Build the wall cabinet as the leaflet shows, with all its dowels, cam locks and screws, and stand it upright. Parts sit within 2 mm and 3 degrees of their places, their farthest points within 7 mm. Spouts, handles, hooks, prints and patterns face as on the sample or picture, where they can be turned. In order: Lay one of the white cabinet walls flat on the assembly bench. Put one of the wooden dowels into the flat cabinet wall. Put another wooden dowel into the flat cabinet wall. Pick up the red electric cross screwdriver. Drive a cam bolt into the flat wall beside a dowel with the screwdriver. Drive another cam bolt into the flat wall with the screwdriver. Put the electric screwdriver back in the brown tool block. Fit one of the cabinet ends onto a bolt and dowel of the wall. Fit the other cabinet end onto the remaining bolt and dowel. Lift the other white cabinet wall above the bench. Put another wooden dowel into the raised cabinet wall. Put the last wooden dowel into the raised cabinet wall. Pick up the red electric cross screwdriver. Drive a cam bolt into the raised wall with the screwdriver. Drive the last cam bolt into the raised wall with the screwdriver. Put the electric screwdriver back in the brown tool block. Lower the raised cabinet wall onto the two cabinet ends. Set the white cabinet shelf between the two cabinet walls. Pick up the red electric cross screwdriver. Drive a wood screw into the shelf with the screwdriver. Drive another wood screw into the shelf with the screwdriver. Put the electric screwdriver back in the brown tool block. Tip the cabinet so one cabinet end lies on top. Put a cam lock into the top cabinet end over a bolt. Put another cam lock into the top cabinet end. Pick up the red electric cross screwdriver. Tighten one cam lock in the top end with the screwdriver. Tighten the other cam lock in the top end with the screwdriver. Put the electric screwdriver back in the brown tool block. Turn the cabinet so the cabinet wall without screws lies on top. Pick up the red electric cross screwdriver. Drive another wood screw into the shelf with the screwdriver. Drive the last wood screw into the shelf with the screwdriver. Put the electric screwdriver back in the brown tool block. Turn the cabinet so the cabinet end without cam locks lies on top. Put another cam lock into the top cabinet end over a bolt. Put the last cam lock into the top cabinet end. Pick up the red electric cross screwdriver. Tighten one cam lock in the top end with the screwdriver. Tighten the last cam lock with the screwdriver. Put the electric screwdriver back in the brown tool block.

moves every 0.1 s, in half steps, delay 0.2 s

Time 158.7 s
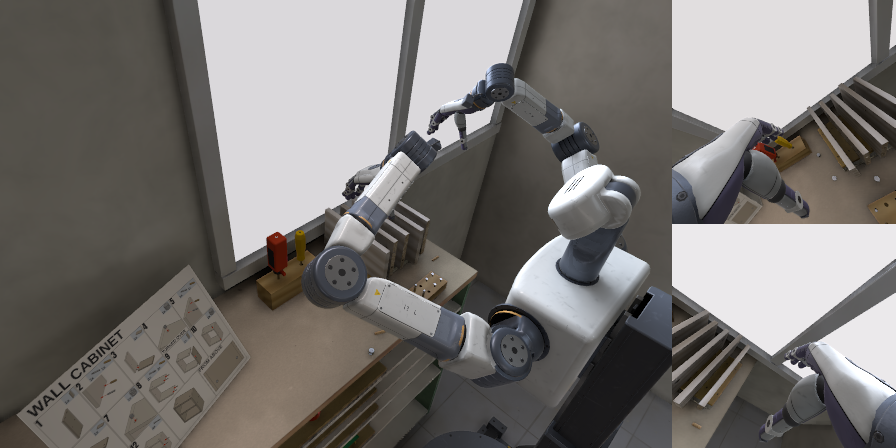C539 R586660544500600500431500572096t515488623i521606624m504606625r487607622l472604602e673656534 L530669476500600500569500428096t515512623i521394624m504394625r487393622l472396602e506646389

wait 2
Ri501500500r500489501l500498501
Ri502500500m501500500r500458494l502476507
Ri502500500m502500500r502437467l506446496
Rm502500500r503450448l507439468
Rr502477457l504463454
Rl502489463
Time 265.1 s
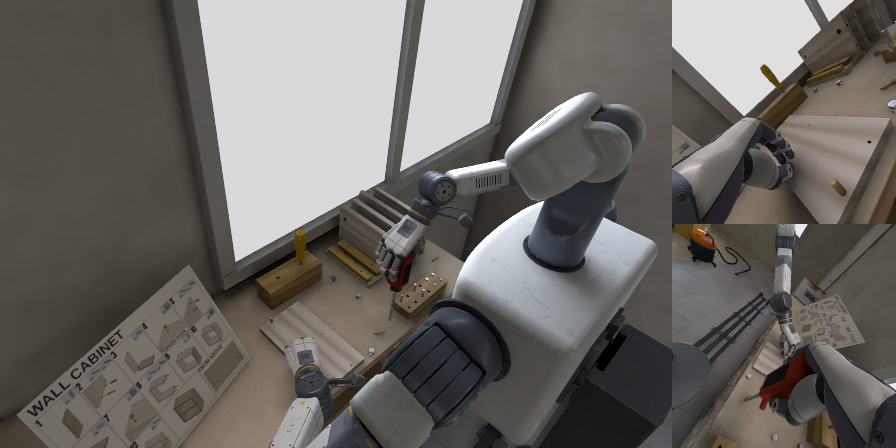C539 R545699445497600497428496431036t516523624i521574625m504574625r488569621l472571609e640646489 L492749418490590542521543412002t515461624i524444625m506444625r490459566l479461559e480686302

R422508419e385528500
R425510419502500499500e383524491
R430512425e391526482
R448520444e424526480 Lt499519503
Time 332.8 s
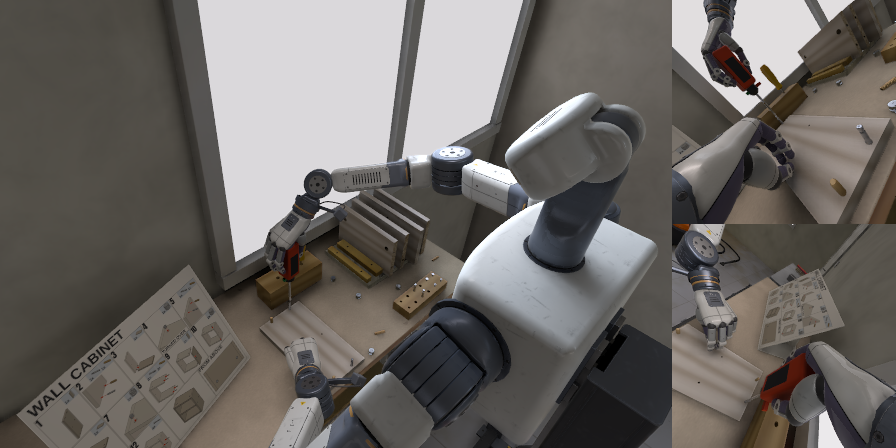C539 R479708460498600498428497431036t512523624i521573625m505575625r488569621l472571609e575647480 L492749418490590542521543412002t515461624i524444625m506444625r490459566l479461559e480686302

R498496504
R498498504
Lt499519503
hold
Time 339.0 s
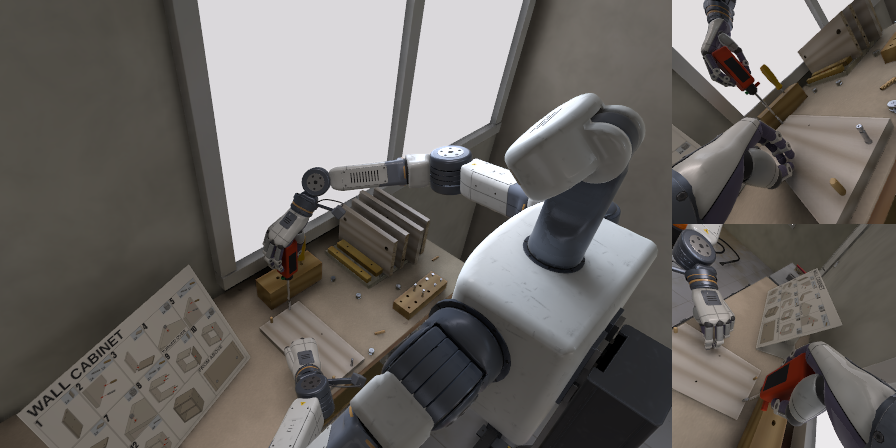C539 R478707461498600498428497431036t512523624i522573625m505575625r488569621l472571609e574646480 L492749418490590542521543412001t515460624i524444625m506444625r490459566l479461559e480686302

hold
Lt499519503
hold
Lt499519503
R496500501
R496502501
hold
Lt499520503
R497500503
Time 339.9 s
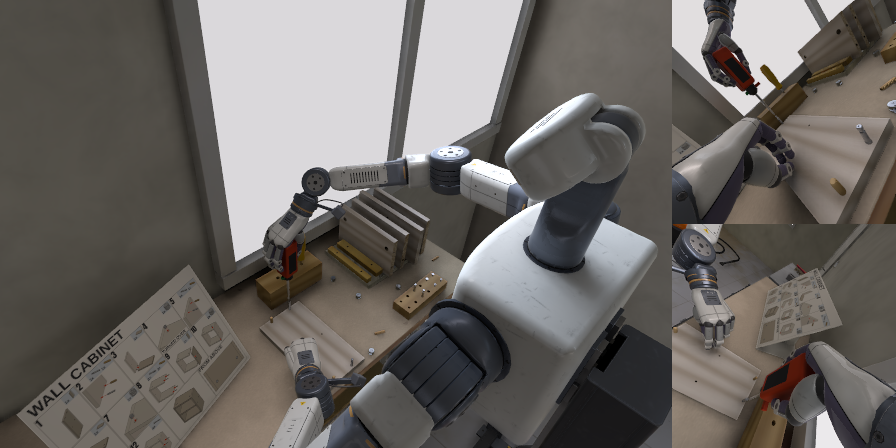C539 R478707461498600498428497431036t512523624i522573625m505575625r488569621l472571609e574646480 L492749418490590542521543412001t515460624i524444625m506444625r490459566l479461559e480686302

R497502503
hold
Lt498520503
R498500501
hold
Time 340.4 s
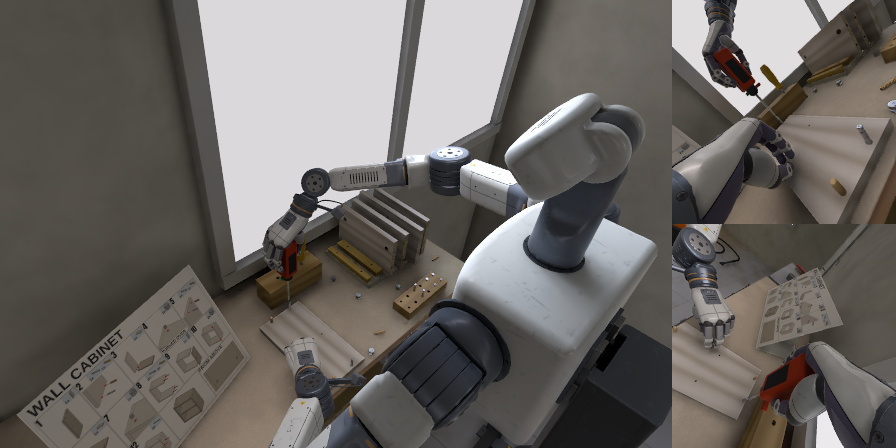C539 R478708461498600498428497431036t512523624i522573625m505575625r488569621l472571609e573647480 L492749418490590542521543412002t515461624i524444625m506444625r490459566l479461559e480686302

hold
hold
R497502500
hold
hold
R498500501
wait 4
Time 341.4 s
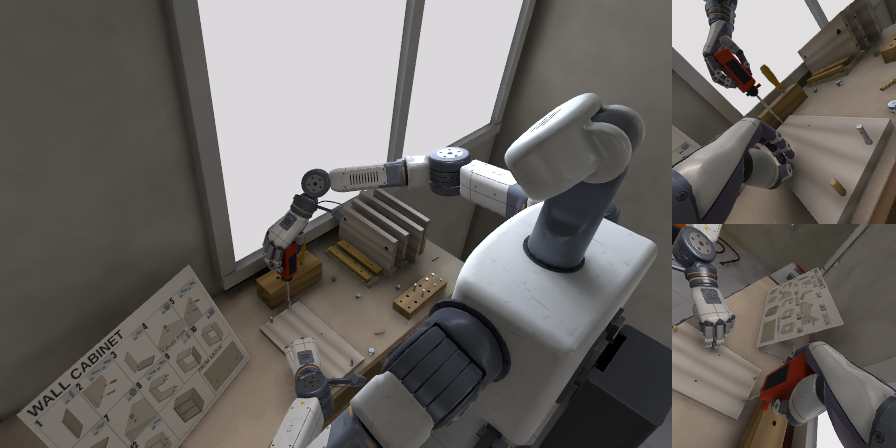C539 R478708461498600498428497431036t512523624i522573625m505575625r488569621l472571609e573647480 L492749418490590542521543412002t515461624i524444625m506444625r490459566l479461559e480686302

R498500501500506500500
R498502501500512500500
R498502501500524500500
R498500501500534500500
R497500500499540498500e518472516
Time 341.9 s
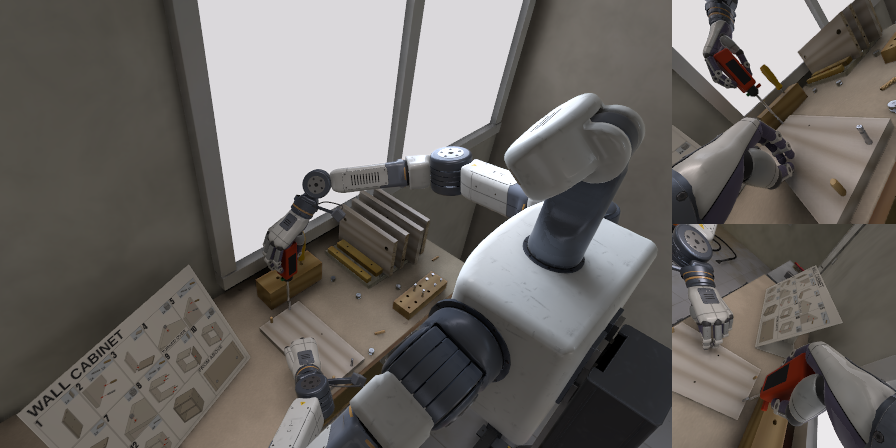C539 R478709461498600498425497434036t512523624i522573625m505575625r488569621l472571609e574647480 L492749418490590542521543412002t515461624i524444625m506444625r490459566l479461559e480686302

R498500501499542498500
R497498500500542500500t506533488m499487496
R499498498500538500500
R499498498498526501500
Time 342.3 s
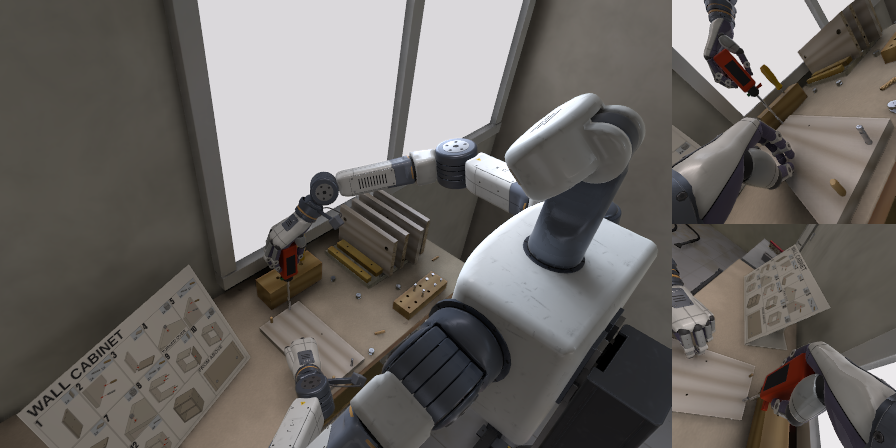C539 R478709461498600499411498454036t512523624i522573625m505575625r488569621l472571609e578642483 L492749418490590542521543412002t515461624i524444625m506444625r490459566l479461559e480686302

hold
Lt499520503
hold
hold
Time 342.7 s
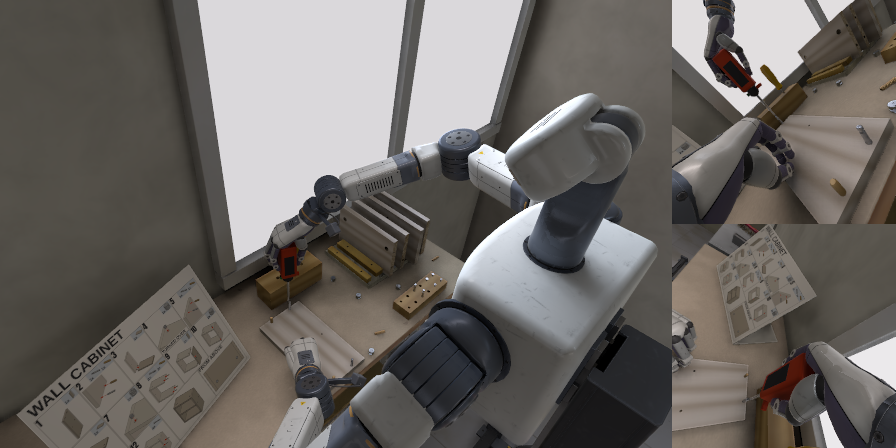C539 R478709461497600499404497472036t513523624i521573625m504575625r488569621l472571609e579638484 L492749418490590542521543412002t515461624i524444625m506444625r490459566l479461559e480686302

hold
Rt504533488
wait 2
R497496503
R495496504500496500500
R495496504500484500500
R497500503502470499500
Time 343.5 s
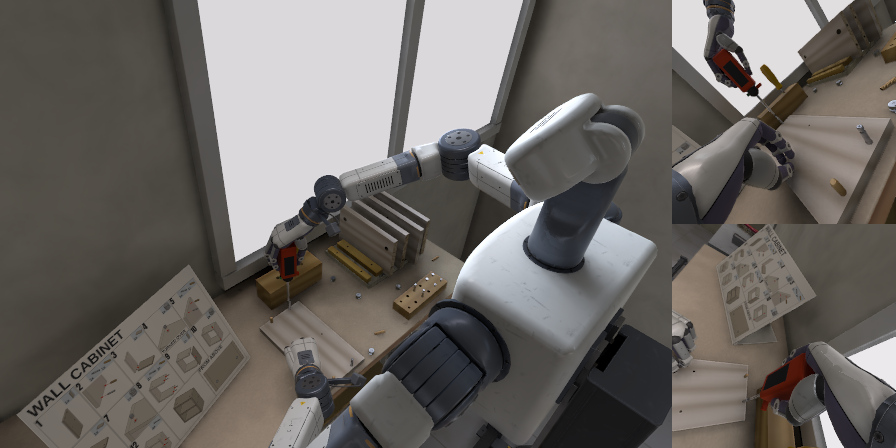C539 R478709461497600499404497471036t513523624i521573625m504575625r488569621l472571609e579638484 L492749418490590542521543412002t515461624i524444625m506444625r490459566l479461559e480686302

R497500503500462500500t503533488e489524491
R498500501500460500500
R498498501500460500500
R498500501500462500500
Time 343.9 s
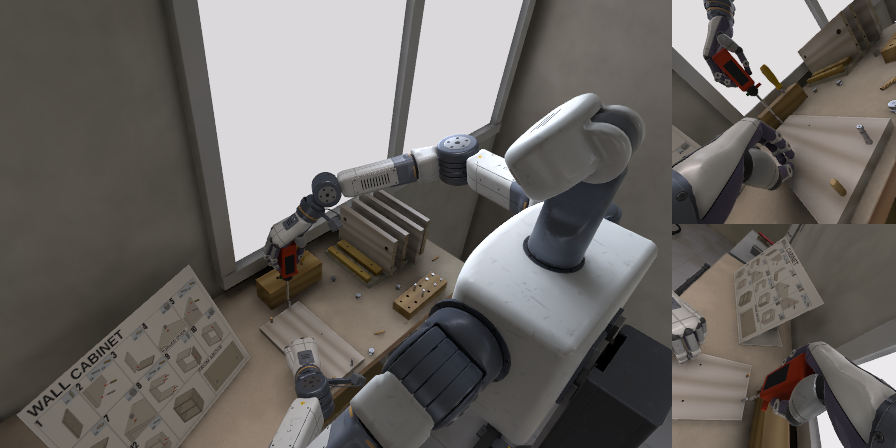C539 R477708461497600499410497456036t513523624i521573625m504575625r488569621l472571609e578642483 L492749418490590542521543412002t515461624i524444625m506444625r490459566l479461559e480686302

R497502500500474500500
R497504503500490500500
R498502501500514500500
R498500501499530498500 Lt499519504
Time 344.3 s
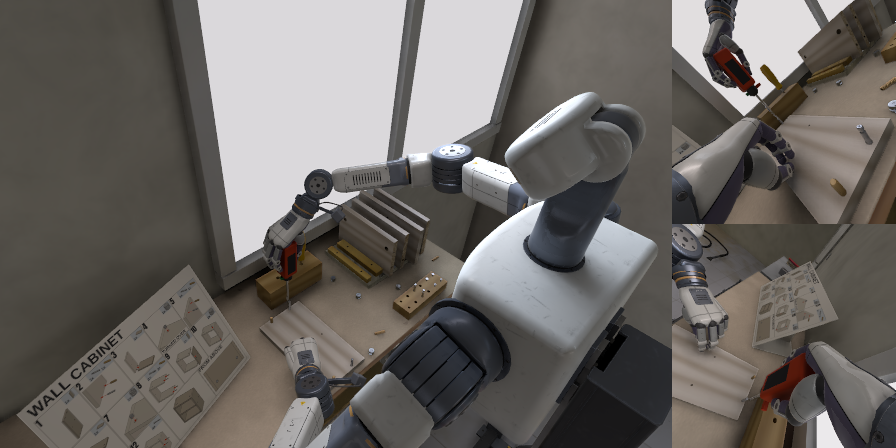C539 R477708461497600498423497436036t512523624i521573625m504575625r487569621l472571609e575646481 L492749418490590542521543412002t515461624i524444625m506444625r490459566l479461559e480686302

R498500501500540500500e517470517
R498500501500542500500
R498498501500540500500
R498498501500538500500
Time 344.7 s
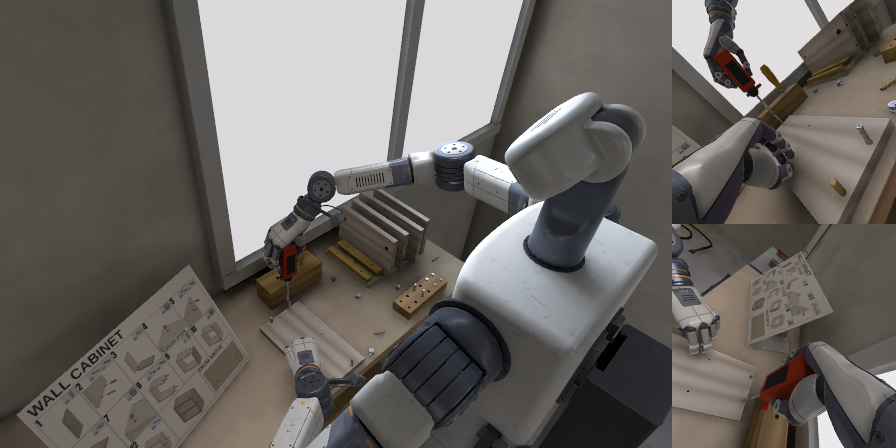C539 R477709461498600498414497448036t512523624i521573625m504575625r487569621l472571609e577644482 L492749418490590542521543412002t515461624i524444625m506444625r490459566l479461559e480686302

R498498501500526500500
hold
hold
hold
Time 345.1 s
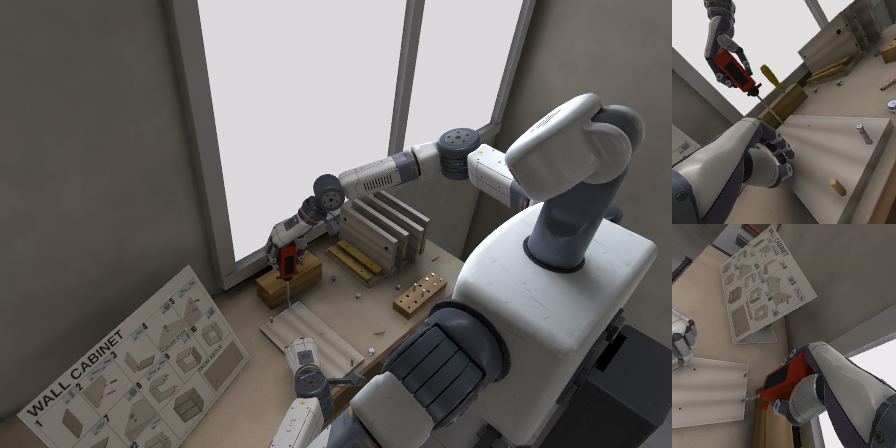C539 R478709461497600499405497470036t512523624i521573625m504575625r487569621l472571609e578637484 L492749418490590542521543412001t515461624i524444625m506444625r490459566l479461559e480686302

R500498500 Lt498520503
R500498497500498500500
R500498497500484500500t502533488m501487496
R499498498500470500500
R497500503500460500500
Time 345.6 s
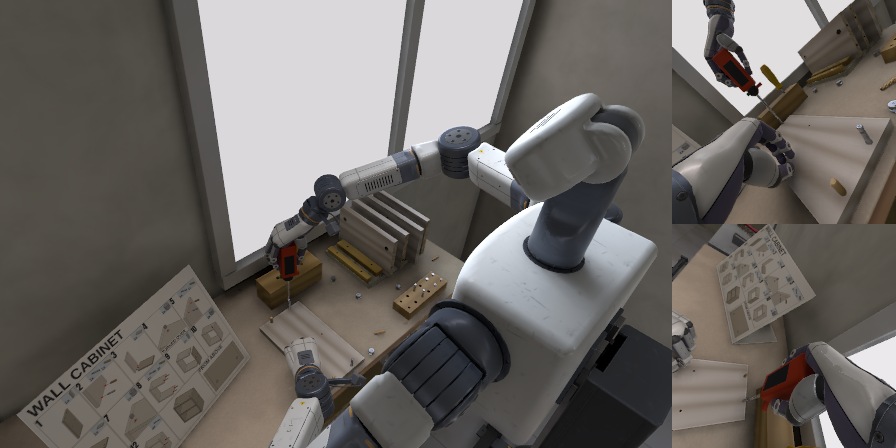C539 R478708461497600499404497471036t512523624i521573625m504575625r487569621l472571609e579637484 L492749418490590542521543412001t515461624i524444625m506444625r490459566l479461559e480686302

R497500503500458500500
R497500503499460498500 Lt498520502
R496500501500462500500e479516484
R497502500500474500500
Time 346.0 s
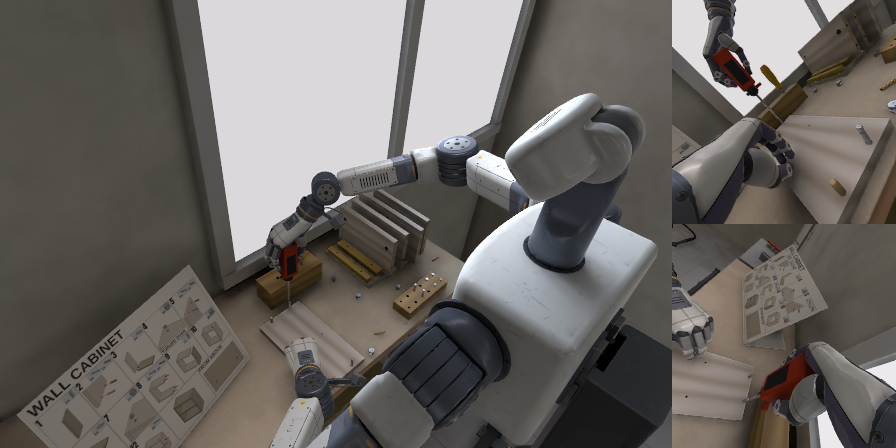C539 R478708461497600499414497450036t511523624i521573625m505575625r487569621l472571609e578643483 L492749418490590542521543412002t515461624i524444625m506444625r490459566l479461559e480686302

R497502500500490500500
R498502501500514500500
R498500501500532500500t504532489 Lt498518504
R501500502500540500500
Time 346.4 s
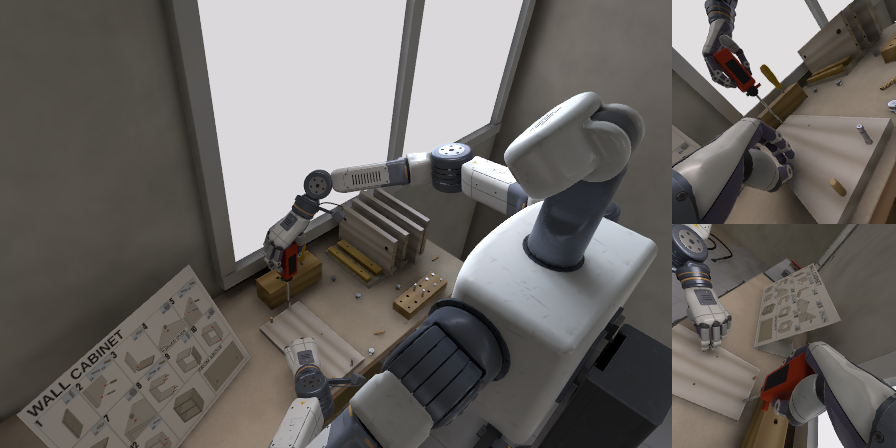C539 R478709461498600498424497435036t511523624i521573625m505575625r487569621l472571609e575645481 L492750418490590542521543412002t515462623i524444625m506444625r490459566l479461559e480686302

R500498500500540500500 Lt499518504
R499498498500540500500e503458510
R497498500500538500500 Lt499518504
R498498501500526500500
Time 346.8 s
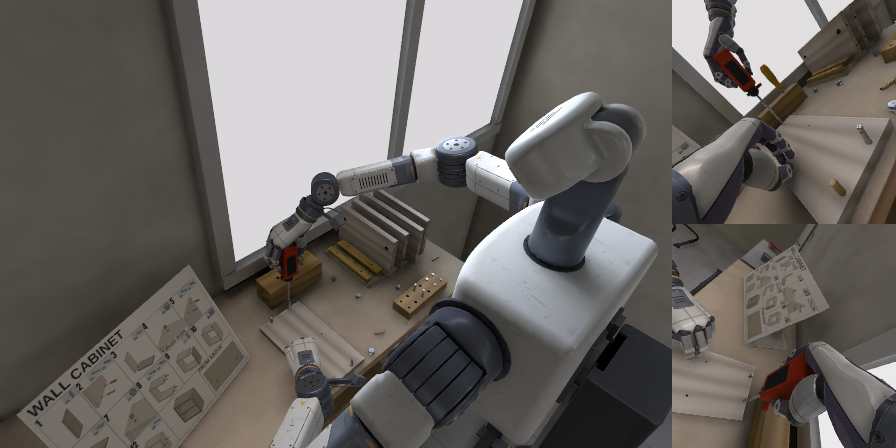C539 R478709461497600499411497454036t511523624i521573625m505575625r487569621l472571609e578642483 L492750418490590542521543412002t515461623i524444625m506444625r490459566l479461559e480686302

hold
R498500501
hold
hold
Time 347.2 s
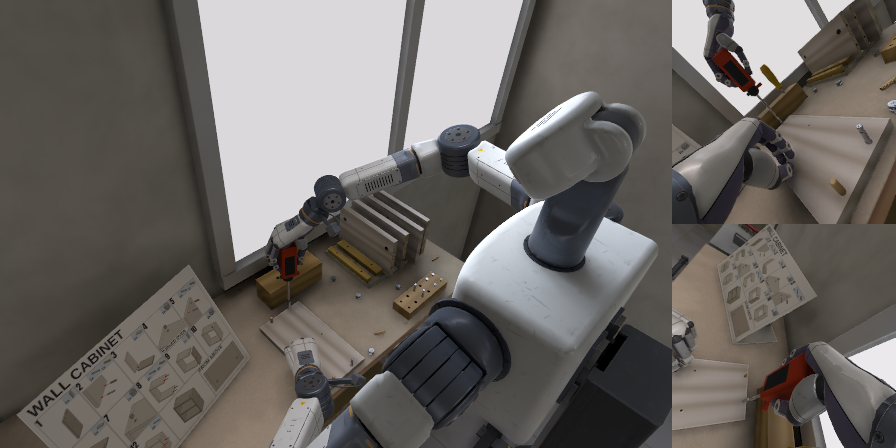C539 R478709461497600499404497471036t512523624i521573625m505575625r487569621l472571609e578635484 L492749418490590542521543412001t515461624i524444625m506444625r490459566l479461559e481685302

R494498499
R494496499500498500500
R494496499500484500500
R497498503499470498500
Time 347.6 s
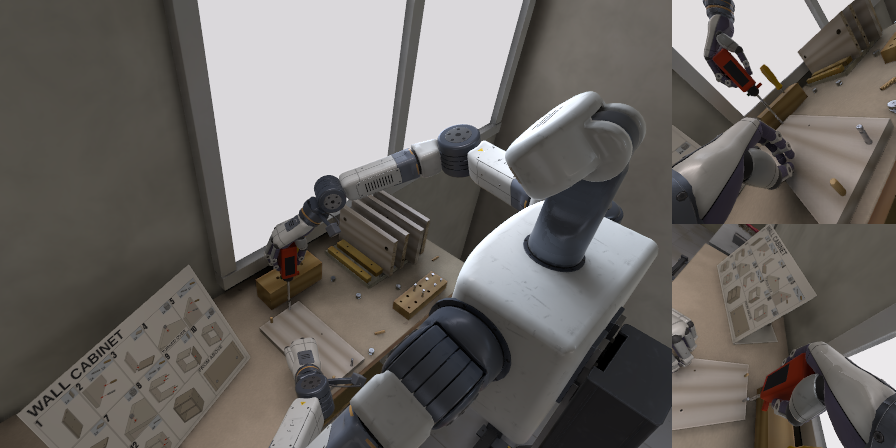C539 R478709461497600499404497471036t512523624i521573625m505575625r487569621l472571609e578636484 L492749418490590542521543412002t515461624i524444625m506444625r490459566l479461559e481685302

R497500503499462498500
R497500503500460500500
R498500501500460500500
R498500501500462500500
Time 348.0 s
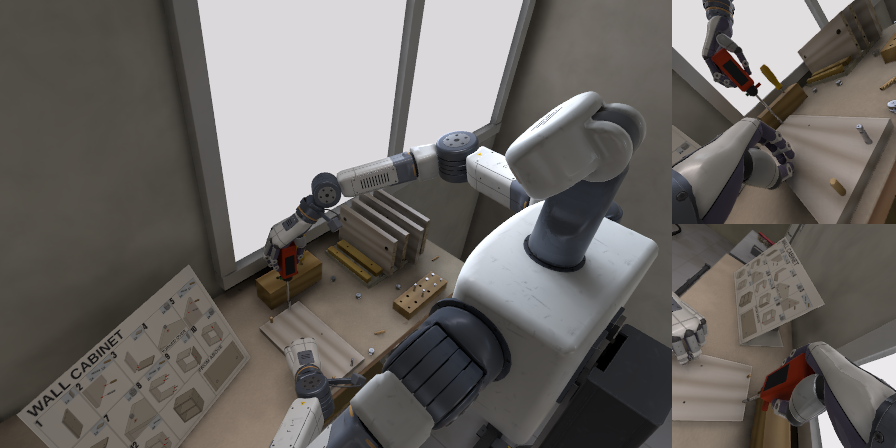C539 R477708461498600499410497456036t512523624i521573625m505575625r487569621l472571609e577640483 L492749418490590542521543412002t515461624i524444625m506444625r490459566l479461559e481685302

R497500500498474501500
R498502501500490500500t505533489
R498502501500512500500e506488508
R498502501500530500500
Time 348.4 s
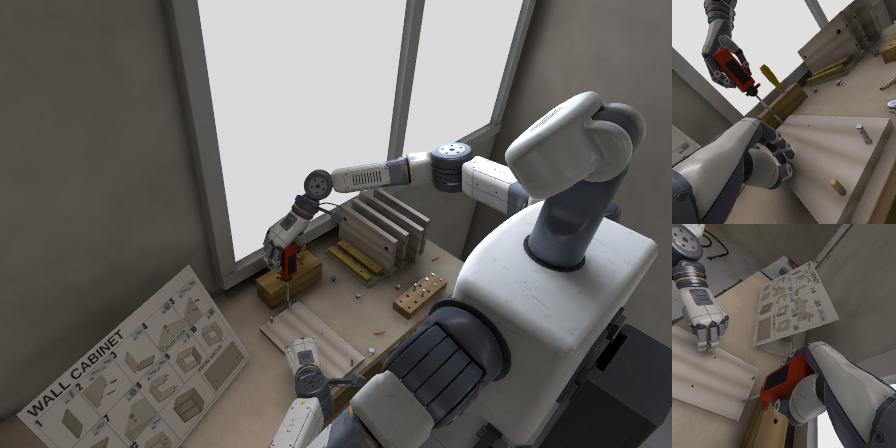C539 R477708461498600498423497436036t512523624i521573625m505575625r487569621l472571609e575645481 L492749418490590542521543412002t515461624i524444625m506444625r490459566l479461559e481685302

R498500501500540500500
R498500501500542500500
R498498501500542500500
R497500500500538500500e499456506
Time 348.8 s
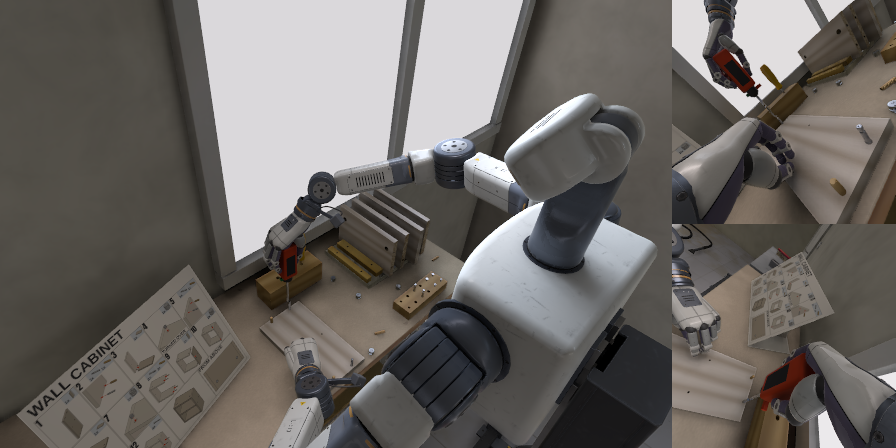C539 R477709461497600498415497448036t512523624i521573625m505575625r487569621l472571609e577642483 L492749418490590542521543412001t515461624i524444625m506444625r490459566l479461559e480686302

R497498500500524500500
R497498500500510500500
hold
hold
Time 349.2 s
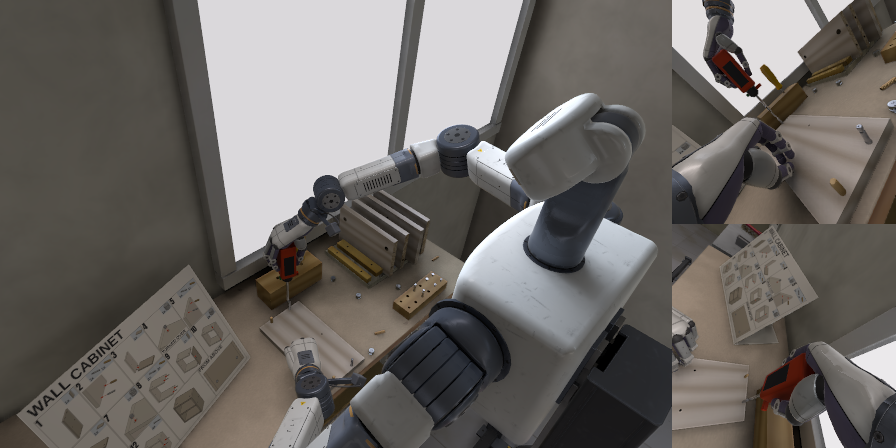C539 R477709460497600499405497470036t512523624i521573625m505575625r487569621l472571609e577635484 L492749418490590542521543412001t515461624i524444625m506444625r490459566l479461559e480686302

hold
R501498504
R505498506499498498500
R505498506499484498500
R501498504500470500500
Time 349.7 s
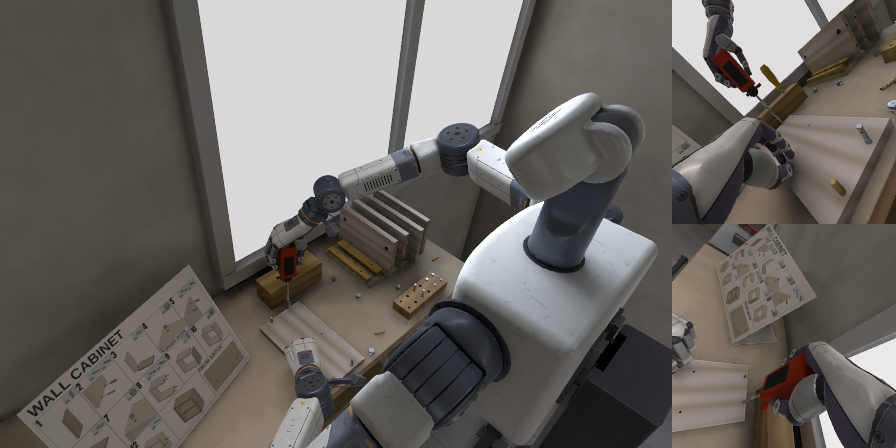C539 R478709461497600499404497471036t512523624i521573625m505575625r487569621l472571609e577635484 L492749418490590542521543412001t515461624i524444625m506444625r490459566l479461559e480686302

R497500503500462500500
R496500501500460500500
R496500501500458500500
R497498503500460500500
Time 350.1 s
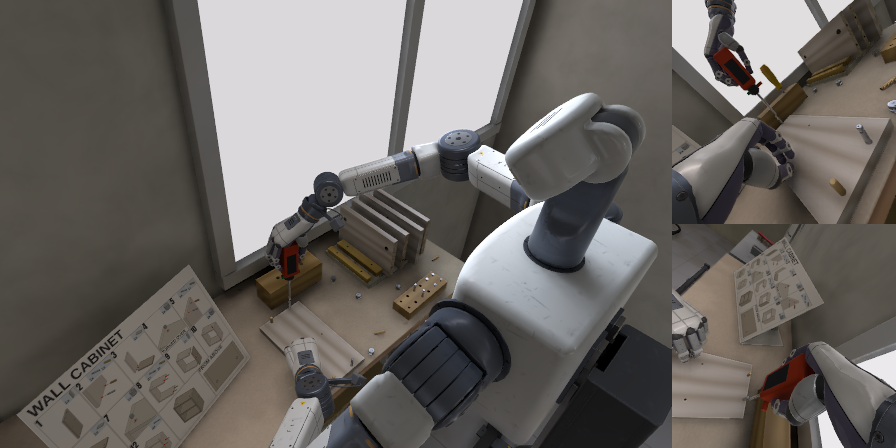C539 R478708462497600499410497456036t512523624i521573625m505575625r487569621l472571609e578639484 L492749418490590542521543412002t515461624i524444625m506444625r490459566l479461559e480686302

R497502503500474500500
R497504500500492500500
R498504501500514500500e505490506
R498500501500530500500
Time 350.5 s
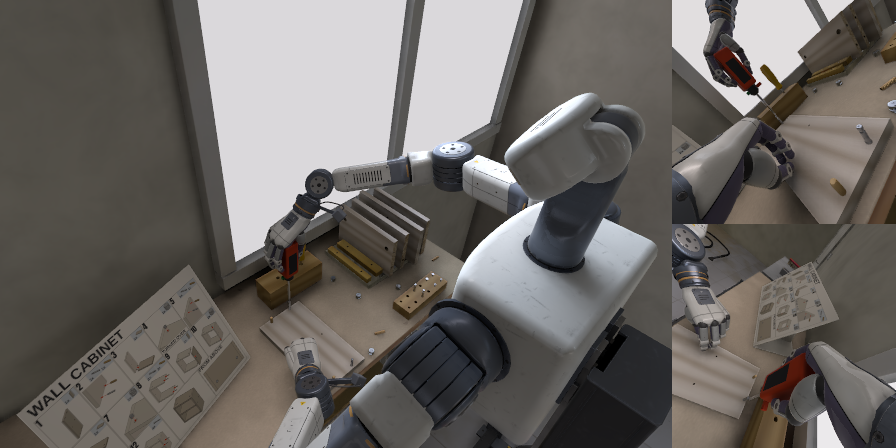C539 R478708461498600498424497435036t512523624i521573625m505575625r487569621l472571609e575645481 L492749418490590542521543412001t515461624i524444625m506444625r490459566l479461559e480686302

R498498501500540500500
R500500500500542500500e512462514
R499498498500540500500
R498498501500538500500
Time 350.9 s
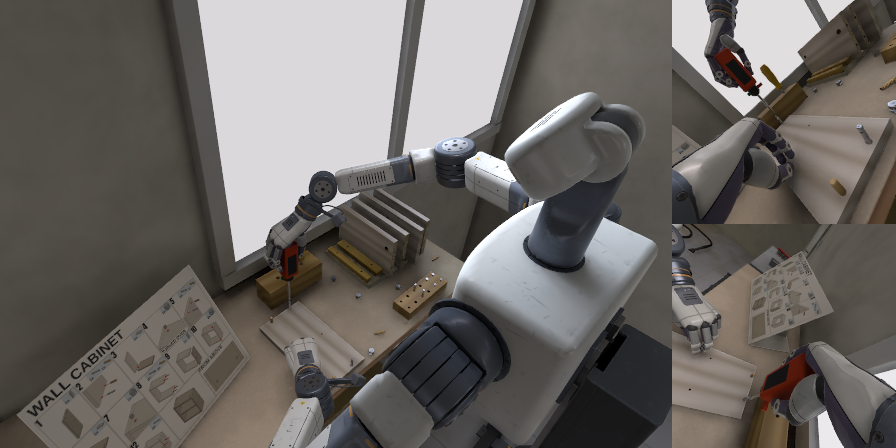C539 R478709461498600499414497448036t512523624i521573625m505575625r487569621l472571609e577642483 L492749418490590542521543412001t515461624i524444625m506444625r490459566l479461559e480686302

R497498500498526501500
hold
hold
hold
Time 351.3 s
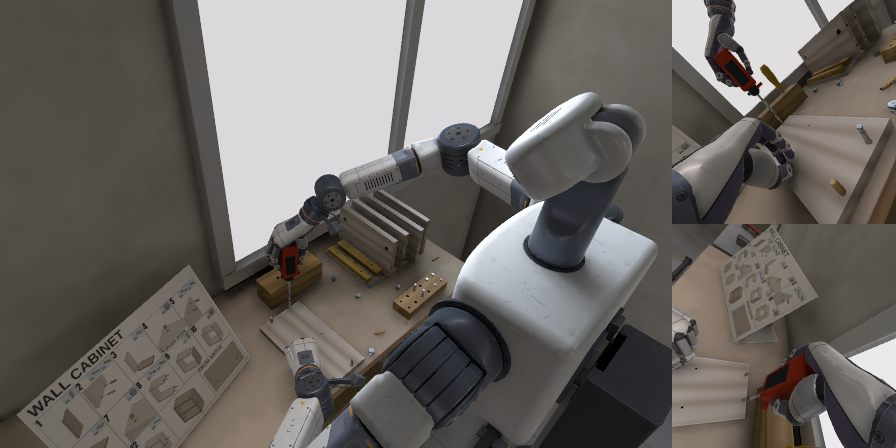C539 R478709461497600499405497470036t512523624i521573625m505575625r487569621l472571609e578634484 L492749418490590542521543412001t515461624i524444625m506444625r490459566l479461559e480686302

R498498501
R498496501502498499500
R498492501500490500500
R498490501500480500500
R497492503499472498500
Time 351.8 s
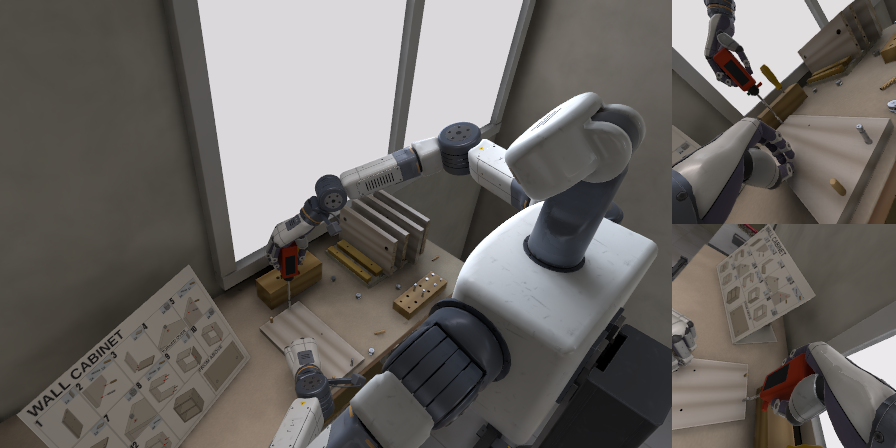C539 R478708461497600499404497471036t512523624i521573625m505575625r487569621l472571609e578634484 L492749418490590542521543412001t515461624i524444625m506444625r490459566l479461559e480686302

R497492503499468498500
R496494501500462500500
R497494503500460500500
R497498503500460500500e480518485
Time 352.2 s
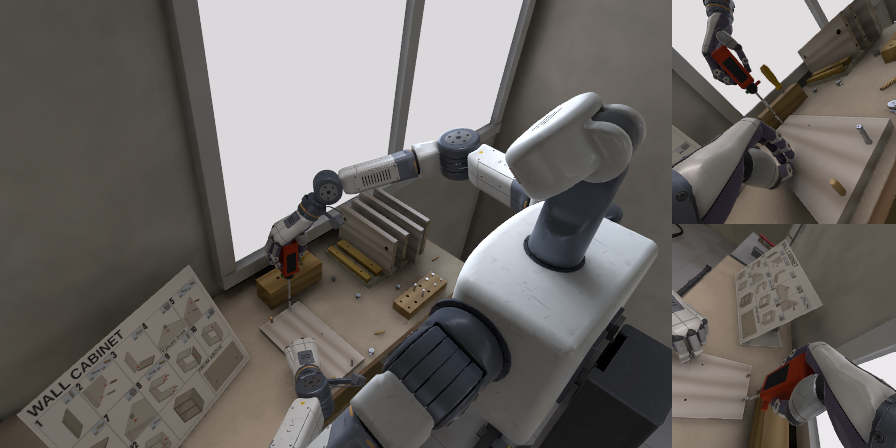C539 R478707461498600498410497456036t512523624i521573625m505575625r487569621l472571609e578638484 L492749418490590542521543412002t515461624i524444625m506444625r490459566l479461559e480686302

R497498503500466500500
R496498501500478500500
hold
hold
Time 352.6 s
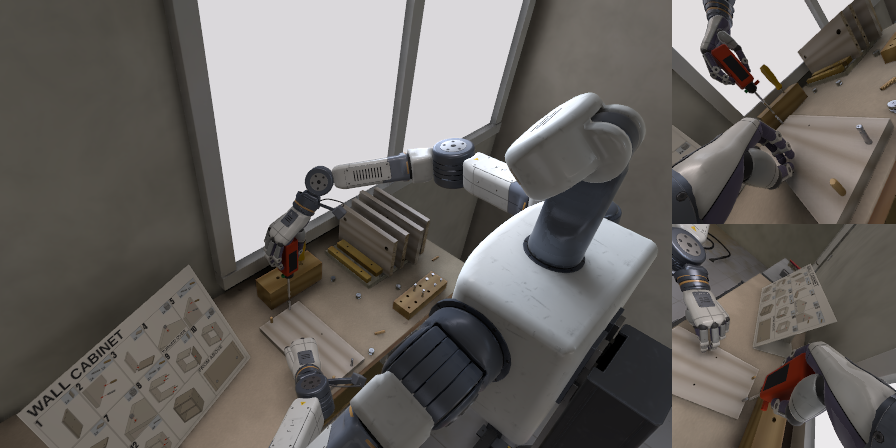C539 R478706461498600498425497434036t512523624i521573625m505575625r487569621l472571609e575643481 L492749418490590542521543412001t515461624i524444625m506444625r490459566l479461559e480686302

R498500501500500500500
Rt503533488
R500502500
R502506499
R502508499
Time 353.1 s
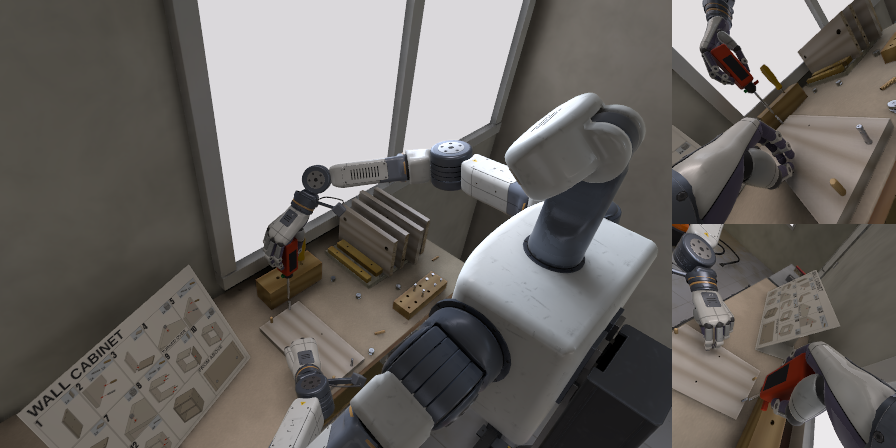C539 R478706461498600498428497431036t512523624i521573625m505575625r487569621l472571609e574643481 L492749418490590542521543412002t515461624i524444625m506444625r490459566l479461559e480686302

R500506500
R500504500
hold
R497500500
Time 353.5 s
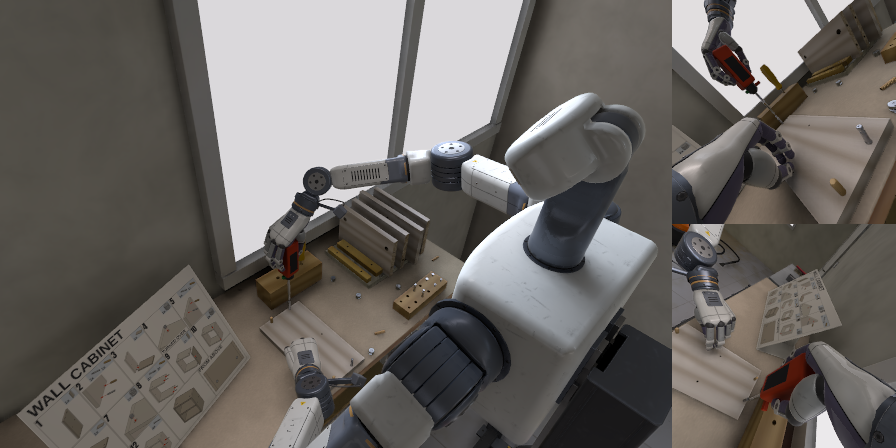C539 R478707461498600498428497431036t512523624i521573625m505575625r487569621l472571609e574644481 L492749418490590542521543412002t515461624i524444625m506444625r490459566l479461559e480686302

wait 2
R497500500
R496500498
hold
R497502500
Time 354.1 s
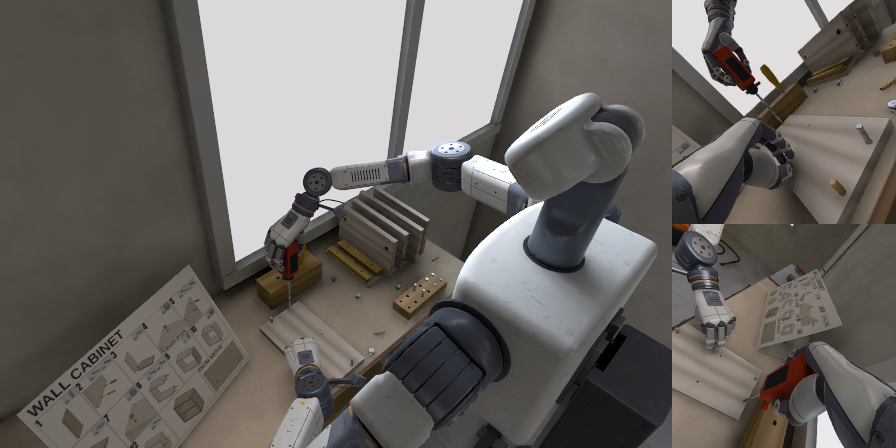C539 R478707461498600498428497431036t512523624i521573625m505575625r487569621l472571609e574644481 L492749418490590542521543412001t515461624i524444625m506444625r490459566l479461559e480686302

hold
R498502501
hold
hold
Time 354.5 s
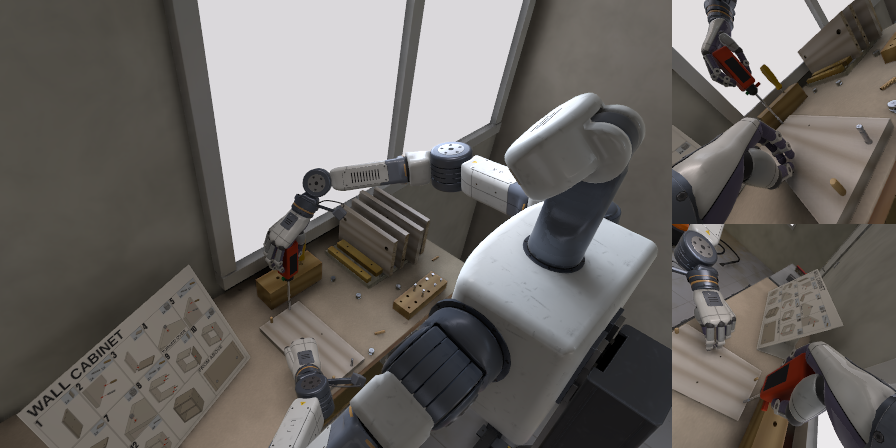C539 R478708460498600498428497431036t512523624i521573625m505575625r487569621l472571609e574644481 L492749418490590542521543412001t515461624i524444625m506444625r490459566l479461559e480686302

R498500501
R498502501
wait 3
R497498503
R497494503
hold
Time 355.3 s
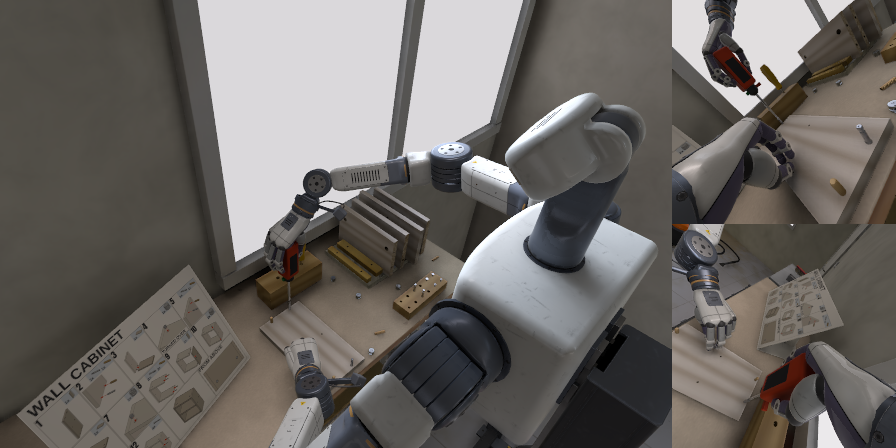C539 R478708460498600498428497431036t512523624i521573625m505575625r487569621l472571609e574644481 L492749418490590542521543412001t515461624i524444625m506444625r490459566l479461559e480686302

R497496503
hold
hold
hold
R498502501
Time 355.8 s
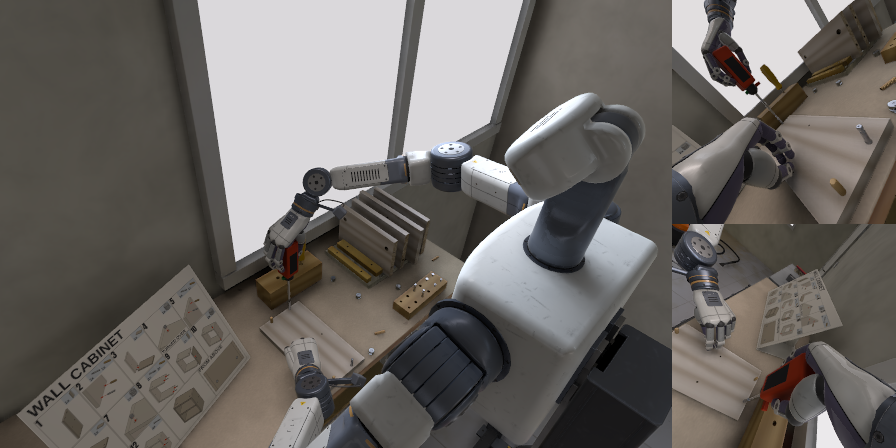C539 R478707461498600498428497431036t512523624i521573625m505575625r487569621l472571609e574644481 L492749418490590542521543412002t515461624i524444625m506444625r490459566l479461559e480686302

hold
Lt499519504
R497502503
hold
hold
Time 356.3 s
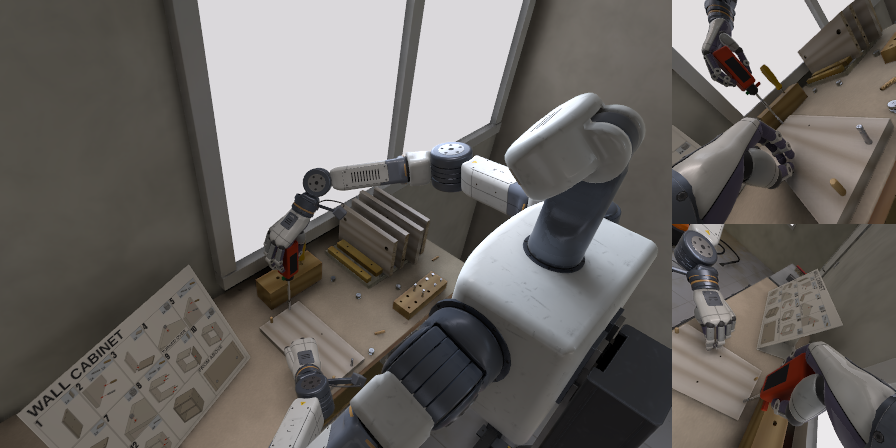C539 R478708461498600498428497431036t512523624i521573625m505575625r487569621l472571609e574644481 L492749418490590542521543412001t515461624i524444625m506444625r490459566l479461559e480686302

Lt499520503
R498502501
Lt499520502
hold
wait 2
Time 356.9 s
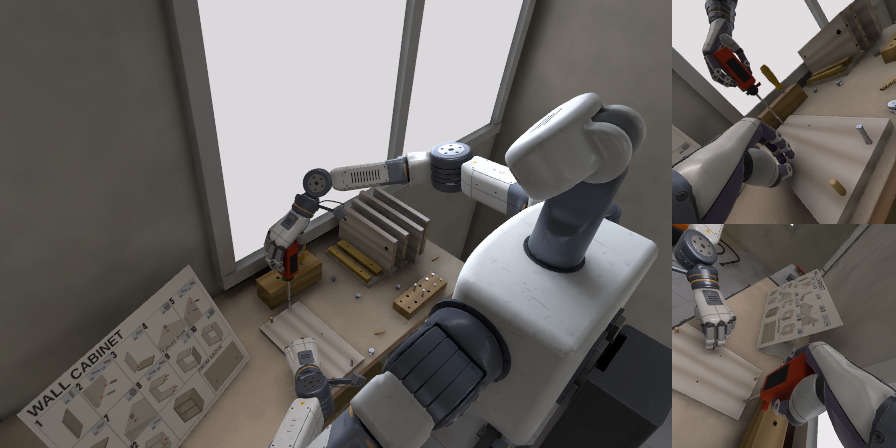C539 R478708461498600498428497431036t512523624i521573625m505575625r487569621l472571609e574645481 L492749418490590542521543412001t515461624i524444625m506444625r490459566l479461559e480686302

hold
R498498501
R498494501
hold
R499496498
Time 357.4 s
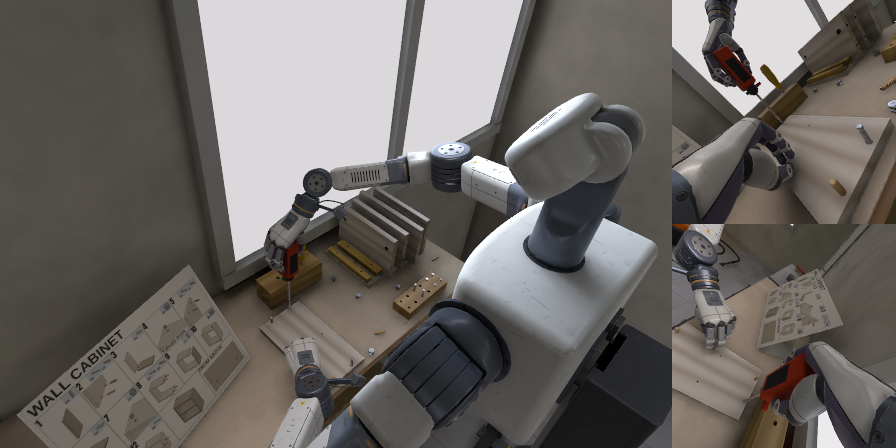C539 R478708461498600498428497431036t512523624i521573625m505575625r487569621l472571609e574645481 L492749418490590542521543412002t515461623i524444625m506444625r490459566l479461559e480686302

R500498497
Lt499519504
R498500501
hold
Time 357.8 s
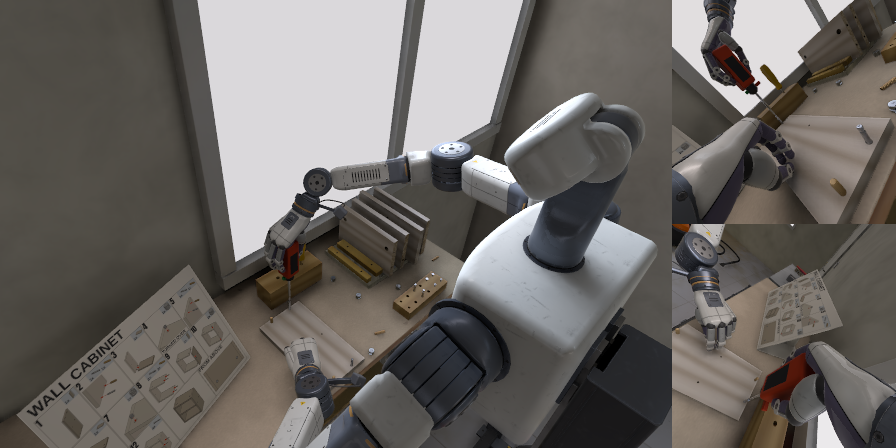C539 R479707460498600498428497431036t512523624i521573625m505575625r487569621l472571609e574644481 L492749418490590542521543412002t515461623i524444625m506444625r490459566l479461559e480686302

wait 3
R497502500
hold
R498502501t505533488
R498502501
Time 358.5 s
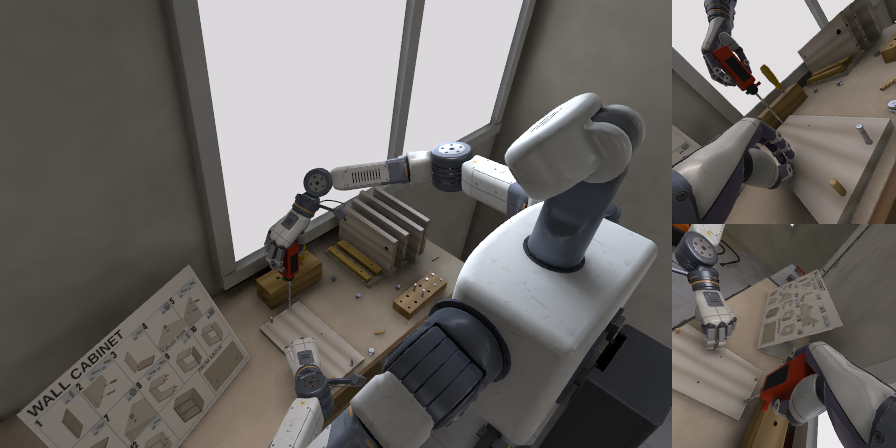C539 R479708460498600498428497431036t512523624i521573625m505575625r487569621l472571609e574644481 L492749418490590542521543412002t515461624i524444625m506444625r490459566l479461559e480686302

Lt499519503
hold
hold
R498502501
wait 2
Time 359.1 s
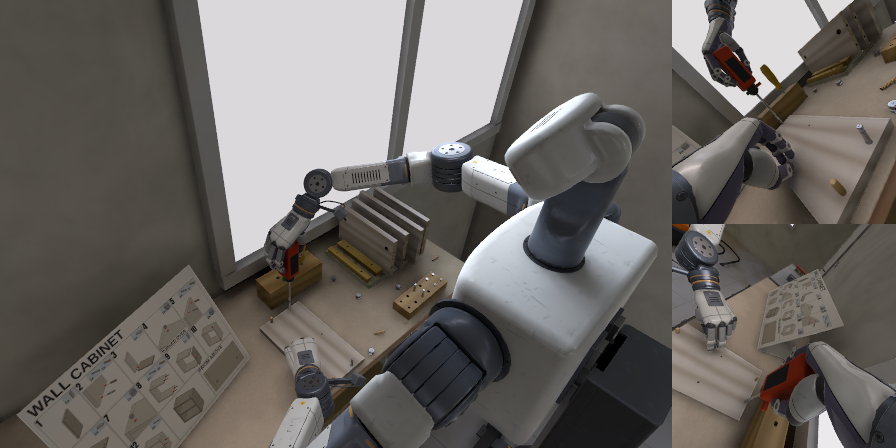C539 R479708460498600498428497431036t512523624i521573625m505575625r487569621l472571609e575645481 L492749418490590542521543412002t515461624i524444625m506444625r490459566l479461559e480686302

hold
R498496501
R497494503
R494494502
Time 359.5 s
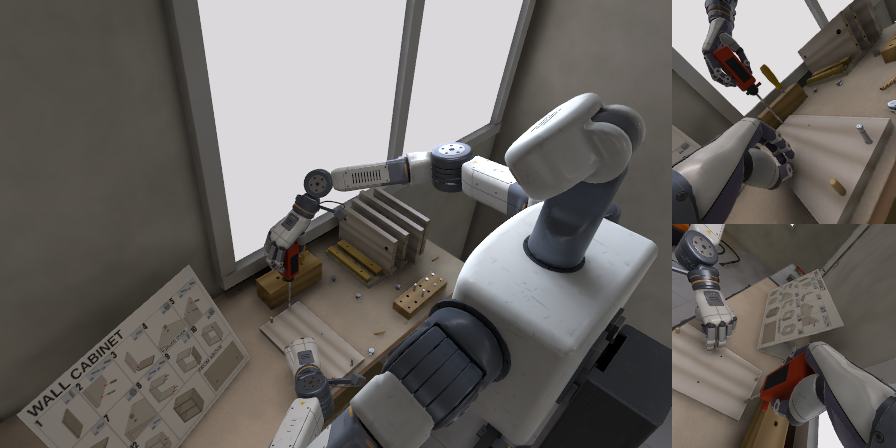C539 R479708460497600498428497431036t512523624i521573625m505575625r487569621l472571609e575645481 L492749418490590542521543412002t515461624i524444625m506444625r490459566l479461559e480686302

R494496502
hold
hold
R497500500
